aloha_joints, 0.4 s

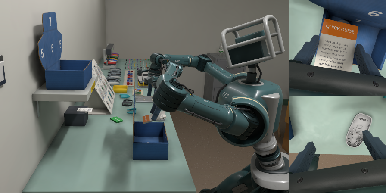R joints 111 41 -98 89 -76 91 -168, 514 -197 160, 9 6 -99, 58 -82 0, 92. L joints 119 37 -92 120 97 -97 102, 403 136 192, 33 14 -93, 37 -93 -1, 69. Torso joints 268. Base. Camera 83 1217 627, 30 -90 -30, -95 -32 2
[2.074, 0.651, -1.611, 2.089, 1.693, -1.699, 1.781, 0.63, 1.932, 0.712, -1.702, 1.551, -1.328, 1.583, -2.924, 0.83, 0.268, 0.000, 0.000, 0.000]

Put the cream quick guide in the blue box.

[1.950, 0.379, -1.649, 1.848, 1.613, -1.616, 1.808, 0.60, 1.932, 0.712, -1.701, 1.551, -1.327, 1.584, -2.925, 0.83, 0.268, 0.000, 0.000, 0.000]
